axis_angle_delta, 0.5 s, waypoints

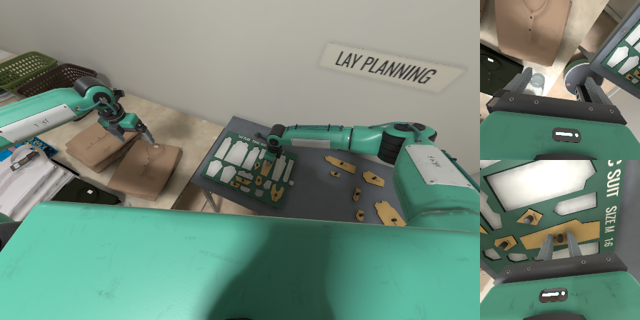R 559 -116 26, 0 0 -100, 91 -41 0, 28. L 486 439 249, 0 0 -100, 0 -100 0, 110. Base. Camera 124 7 746, 51 4 -86, 7 -100 0

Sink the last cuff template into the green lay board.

right position: 0.0 -0.7 2.4; rotation: -0.06 0.03 -1.00 1.5
left position: 0.0 0.0 0.0
base: 0.0 0.0 0.0
